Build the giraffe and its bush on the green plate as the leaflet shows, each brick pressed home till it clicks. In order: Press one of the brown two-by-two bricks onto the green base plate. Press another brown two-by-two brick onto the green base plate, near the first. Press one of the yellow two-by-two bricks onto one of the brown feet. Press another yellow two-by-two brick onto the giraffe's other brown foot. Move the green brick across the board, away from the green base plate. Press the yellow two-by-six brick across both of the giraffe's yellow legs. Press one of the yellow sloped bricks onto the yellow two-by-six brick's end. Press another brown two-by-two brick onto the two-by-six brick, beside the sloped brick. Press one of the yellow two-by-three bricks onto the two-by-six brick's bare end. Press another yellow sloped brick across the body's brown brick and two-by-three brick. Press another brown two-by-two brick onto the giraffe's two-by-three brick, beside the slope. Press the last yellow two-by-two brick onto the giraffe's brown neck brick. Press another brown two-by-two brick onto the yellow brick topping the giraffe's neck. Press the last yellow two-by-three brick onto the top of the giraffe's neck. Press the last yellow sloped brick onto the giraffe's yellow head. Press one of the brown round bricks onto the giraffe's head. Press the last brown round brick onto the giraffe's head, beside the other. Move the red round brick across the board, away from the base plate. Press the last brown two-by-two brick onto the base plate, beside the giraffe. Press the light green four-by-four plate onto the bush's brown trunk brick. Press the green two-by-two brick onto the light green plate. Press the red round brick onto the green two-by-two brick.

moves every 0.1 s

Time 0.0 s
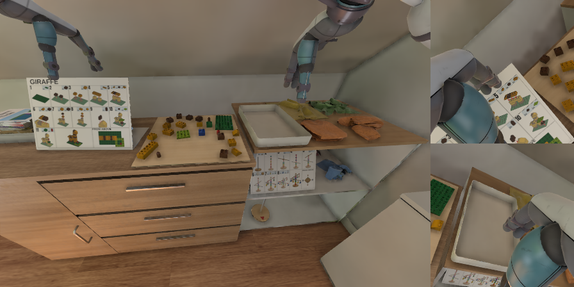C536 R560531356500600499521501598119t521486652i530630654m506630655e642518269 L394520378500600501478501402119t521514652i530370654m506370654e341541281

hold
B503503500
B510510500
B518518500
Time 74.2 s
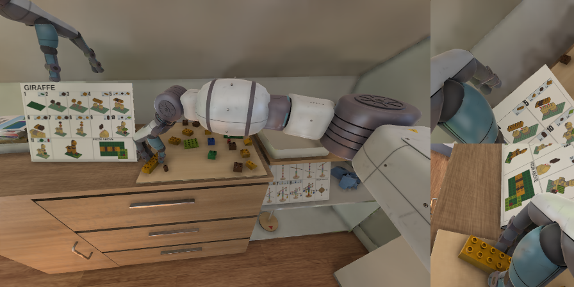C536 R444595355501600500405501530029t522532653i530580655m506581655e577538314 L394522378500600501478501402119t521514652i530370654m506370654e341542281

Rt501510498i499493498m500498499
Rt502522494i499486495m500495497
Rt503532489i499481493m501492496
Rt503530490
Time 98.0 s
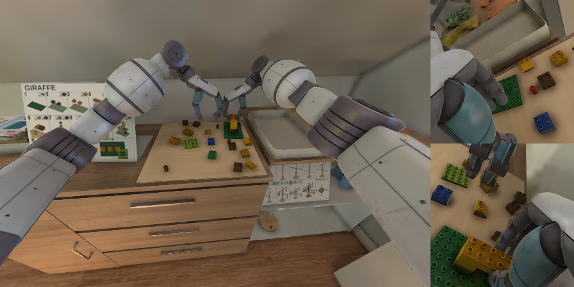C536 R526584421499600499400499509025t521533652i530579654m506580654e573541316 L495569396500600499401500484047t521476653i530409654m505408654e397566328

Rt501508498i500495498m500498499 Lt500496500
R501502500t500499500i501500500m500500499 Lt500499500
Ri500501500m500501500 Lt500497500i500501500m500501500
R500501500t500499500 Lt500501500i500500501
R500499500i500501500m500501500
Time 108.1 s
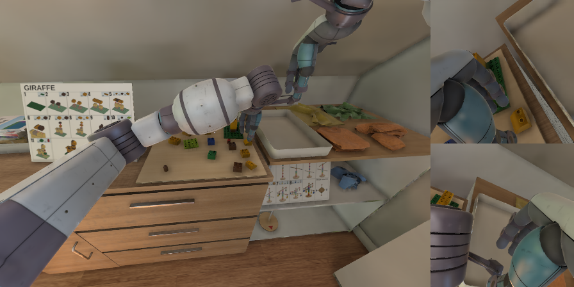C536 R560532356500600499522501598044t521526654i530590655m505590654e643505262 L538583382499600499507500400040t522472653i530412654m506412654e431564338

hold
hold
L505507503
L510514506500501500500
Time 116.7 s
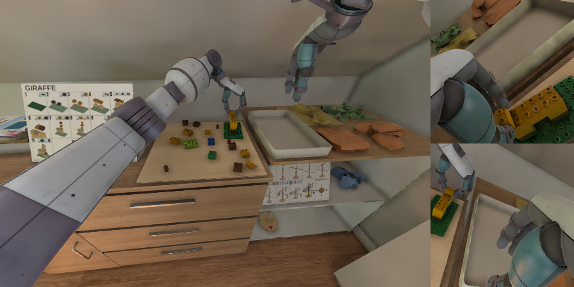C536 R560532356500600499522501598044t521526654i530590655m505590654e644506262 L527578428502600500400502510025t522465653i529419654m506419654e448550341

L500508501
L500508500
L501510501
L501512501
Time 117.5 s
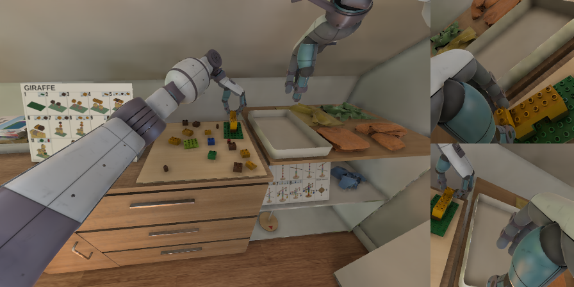C536 R560532356500600499522501598044t521526654i530590655m505590654e644506262 L527578428502600500400502510025t522465653i529419654m506419654e448550341

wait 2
Lt502478494i500514496m500508497
L501501500t500493498i500505499m500503499
L500500500t500501500i500499500m500499500
L500500500
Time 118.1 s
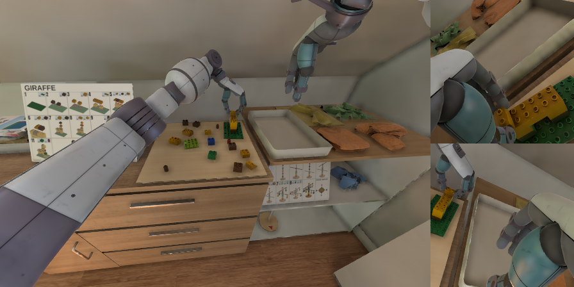C536 R560532356500600499522501598044t521526654i530590655m505590654e644506262 L527578428502600500400502510028t522467653i530417654m506418654e448550340

L500499500i500499500m500499500
L500498500t500501500i500499500m500499500
L500493500t500502500i500497500m500497500
L500487499t500507500i500493500m500492500
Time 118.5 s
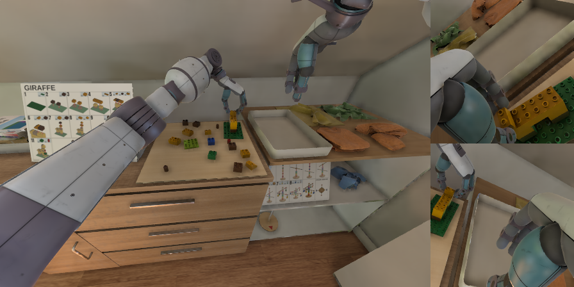C536 R560532356500600499522501598044t521526654i530590655m505590654e644505262 L527576428502600500400502510032t522468653i530415654m506416655e448549340

L499481489500499500500t500508500i500493500
L497481477500497501500t500506500i500496500
L493488464500496501500
L491495455500495500500e448525493
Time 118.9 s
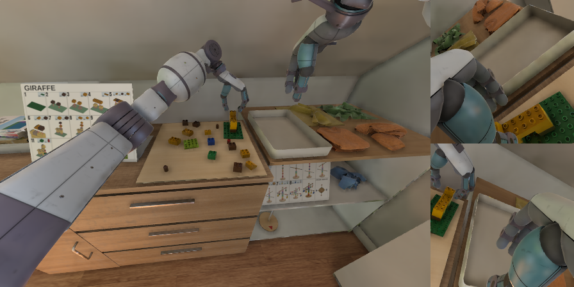C536 R560532356500600499522501598044t521526654i530590655m505590654e644506262 L525570417501600501400501505045t522475653i530409655m506409655e438553340

L491501449499494500500e448525490
L492502448499494500500e454522489
L493506449498495500500e459522487
L492511451498495500500e464521487
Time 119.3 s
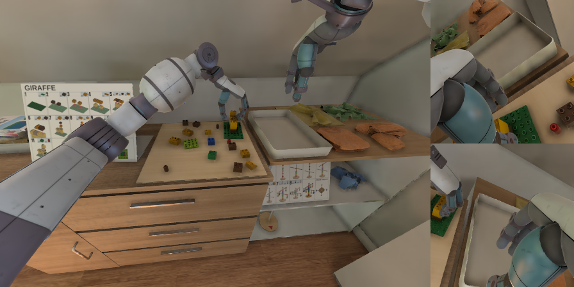C536 R560532356500600499522501598044t521526654i530590655m505590654e644506262 L522571396500600502400500497045t522475653i530409655m506409655e418562336

L492519454498495500500e465521485
L493525458498495500500
L494527466498495500500
L496524475499496500500
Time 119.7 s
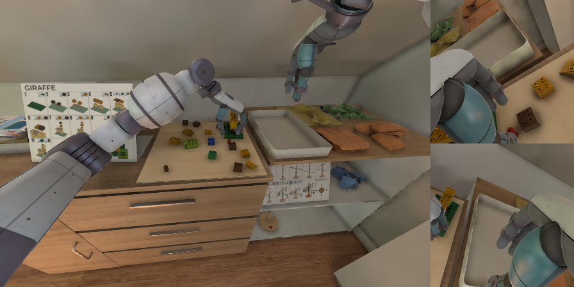C536 R560532356500600499522501598044t521526654i530590655m505590654e644506262 L519581380500600501401500489045t522475653i530409655m506409655e405571330

L498514486499498500500
L499505495
L500500499
hold
hold
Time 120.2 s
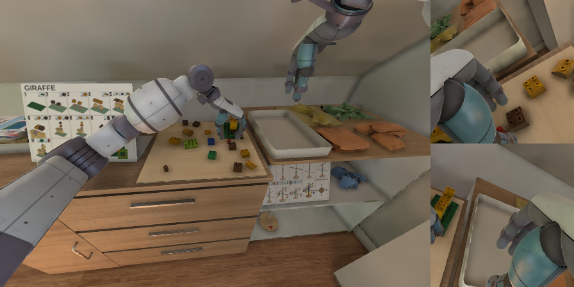C536 R560532356500600499522501598044t521526654i530590655m505590654e644506262 L518583378500600500401500488045t522475653i530409655m506409655e402573328

hold
L506507496500502500500
L511514493500503500500
L511519493499503500500
L506519496499502500500
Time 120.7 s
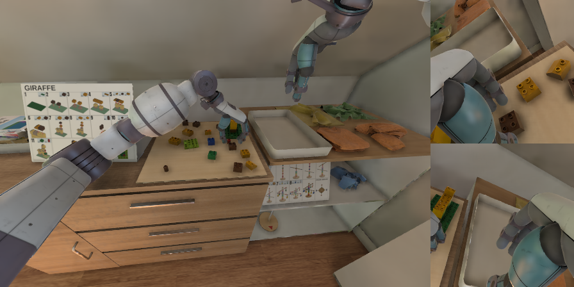C536 R560532356500600499522501598044t521526654i530590655m505590654e644506262 L522588375500600500400500491045t522475653i530409655m506409655e404576328

L502517499500502500500
L500514500
L499508500
hold
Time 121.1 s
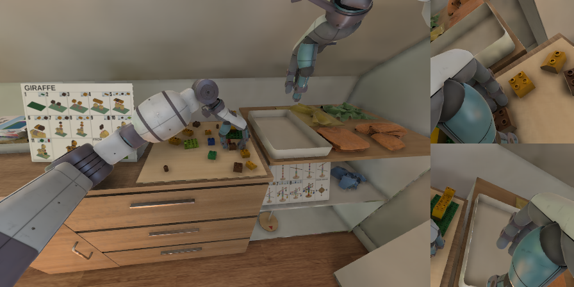C536 R560532356500600499522501598044t521526654i530590655m505590654e644506262 L522594375500600500400500493045t522475653i530409655m506409655e404579327

L500500500
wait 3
Lt500497500i500503500m500504500
Lt500495500i500505500m500505500
Lm500505500
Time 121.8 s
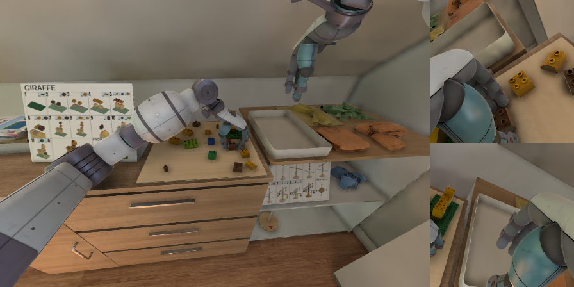C536 R560532356500600499522501598044t521526654i530590655m505590654e644506262 L522594375500600500400500493040t522473653i530412655m506412655e404579327

Lt500496500i500505500m500505500
Li500505500m500505500
Lt500497500i500505500m500505500
Li500505500m500505500
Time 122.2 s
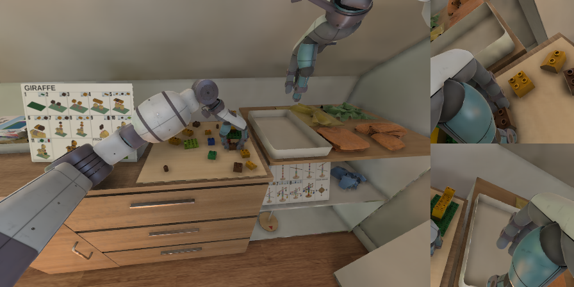C536 R560532356500600499522501598044t521526654i530590655m505590654e644506262 L522594375500600500400500493031t522469653i530418655m506418655e404579327

Lt500497500i500505500m500505500
Lt500496499i500503499m500502499
Lt501484496i500509497m500504498
Lt502473492i500515494m500507496
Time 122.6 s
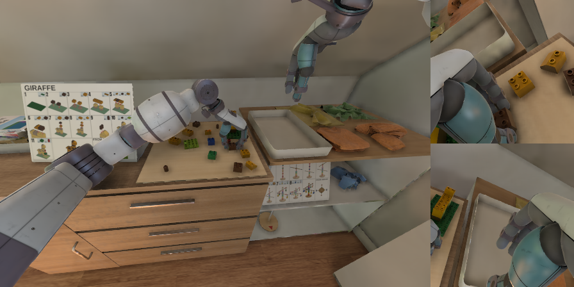C536 R560532356500600499522501598044t521526654i530590655m505590654e644506262 L522594375500600500400500493027t522468653i530420654m506420654e404579327

Lt503471491i500518494m500509496
L500497500t503471491i500518494m500510496
L500491500
L500485500
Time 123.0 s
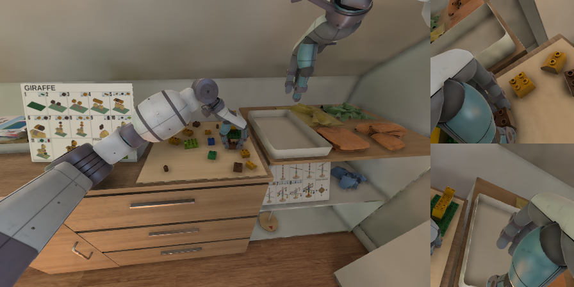C536 R560532356500600499522501598044t521526654i530590655m505590654e644506262 L522592375500600500400500493025t522467652i530421654m506421654e404578327

L500480500i499518494
L500483500e500489504
L500491500
hold
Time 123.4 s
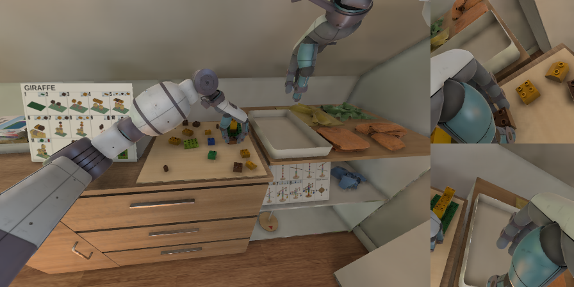C536 R560532356500600499522501598044t521526654i530590655m505590654e644506262 L522586375500600500400500493025t522467652i530421654m506421654e404574329

hold
L502485512500501500500
L503470524500503500500
L505463535500504500500
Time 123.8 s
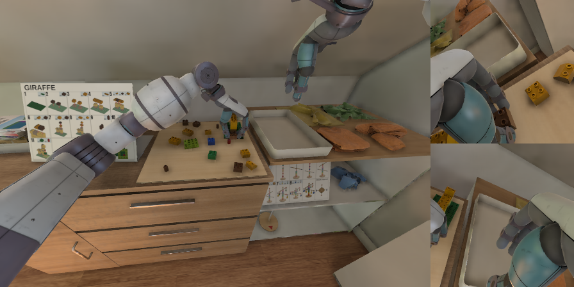C536 R560532356500600499522501598044t521526654i530590655m505590654e644505262 L523580380500600500400500495025t522467652i530421654m506421654e408571331

L505469542499504501500
L506479549500504501500
L507490554500504500500
L507498555501504500500e540476512
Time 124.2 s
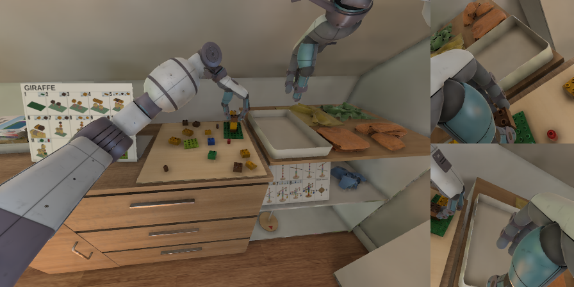C536 R560532356500600499522501598044t521526654i530590655m505590654e644505262 L525570400499600498400499501025t522467652i530421654m506421654e423561337

L506502553501504501500
L504510543502503501500
L503517531502502501500
L501514517
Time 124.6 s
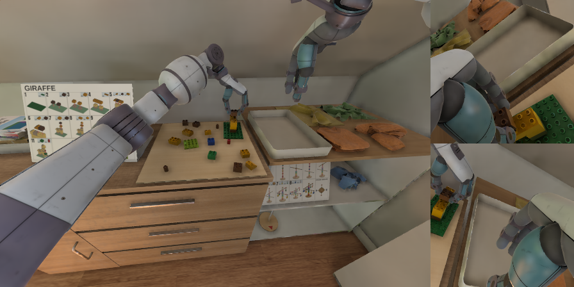C536 R560532356500600499522501598044t521526654i530590655m505590654e643506262 L527574418499600498400499506025t522467652i530421654m506421654e439554340

L500506506501500500500
hold
L500500500501500500500
hold
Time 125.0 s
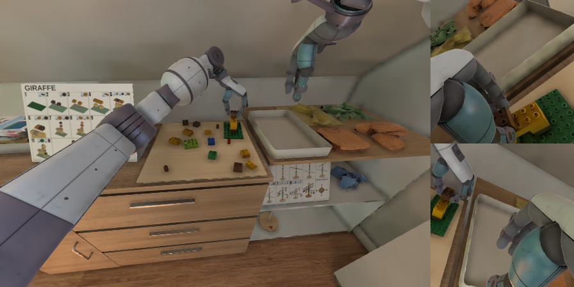C536 R560532356500600499522501598044t521526654i530590655m505590654e644506262 L527575419499600499400499506025t522467652i530421654m506421654e440554340

L501502502501500500500
L500503503502500500500
L500503503
L499501502
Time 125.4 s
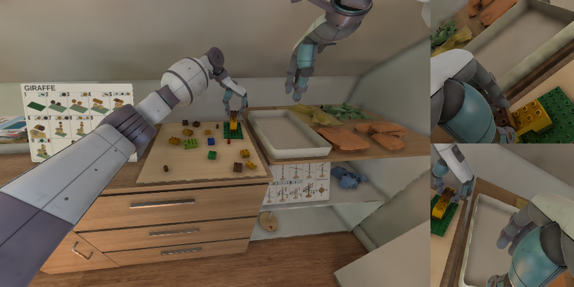C536 R560532356500600499522501598044t521526654i530590655m505590654e644506262 L527576420499600501400499506025t522467652i530421654m506421654e440554340

L500502501
L500503501
L501503500
L501501500
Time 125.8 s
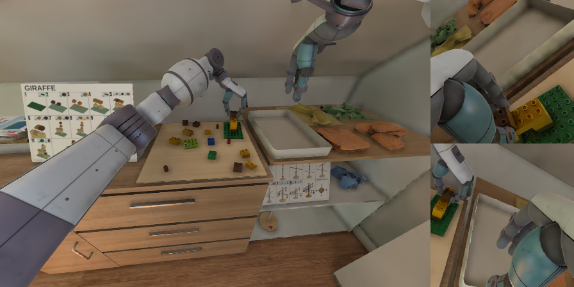C536 R560532356500600499522501598044t521526654i530590655m505590654e644506262 L528577421499600501400499506025t522467652i530421654m506421654e440555340

hold
L499501500
hold
L498501500
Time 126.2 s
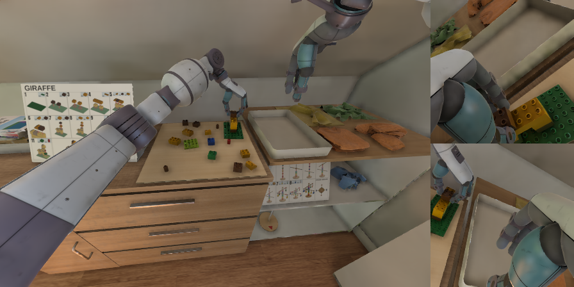C536 R560532356500600499522501598044t521526654i530590655m505590654e644506262 L527577421499600501400499506025t522467652i530421654m506421654e440555340

L499501500
L500502500
L501504500
L501506500
L501507500
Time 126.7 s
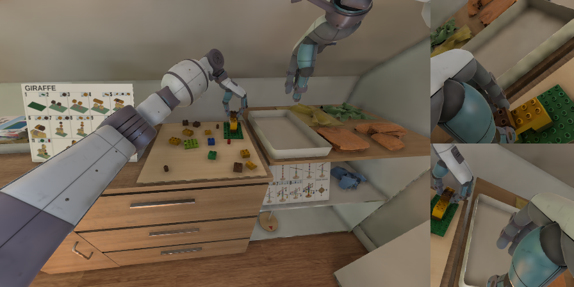C536 R560532356500600499522501598044t521526654i530590655m505590654e644506262 L527578421499600501400499506025t522467652i530421654m506421654e440555340

L501509500
L500510500
L500511500
L501513501
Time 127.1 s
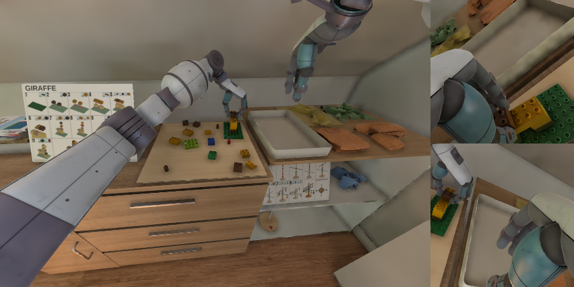C536 R560532356500600499522501598044t521526654i530590655m505590654e644506262 L527578421499600502400499506025t521467652i529421654m505421654e440556340

L501514501
L501514500499501501500
L500502501499500500500
hold
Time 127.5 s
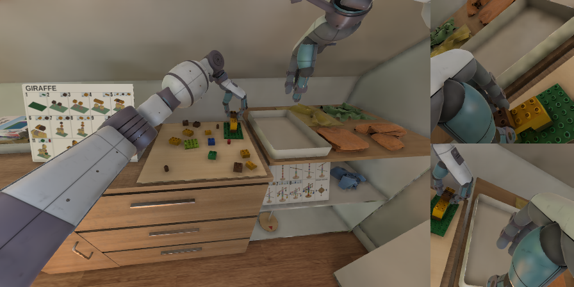C536 R560532356500600499522501598044t521526654i530590655m505590654e644506262 L527578421499600501400499506025t522467653i529421654m505421654e440556340

L500503501500500500500
hold
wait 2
L501502500t501485496i500509497m500505498
Lt499500500i500501500m500501500
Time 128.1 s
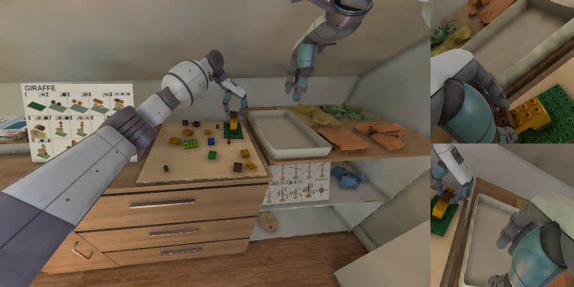C536 R560532356500600499522501598044t521526654i530590655m505590654e644506262 L528578421499600501400499506026t522467653i530421654m505421654e440556340

L500501500t500501500i500499500m500499500
L500500500
Lt501500500i500499500m500499500
L500498500i500499500m500499500
L500493500t500504500i500495500m500494500
L499487499t500508500i500490500m500489500
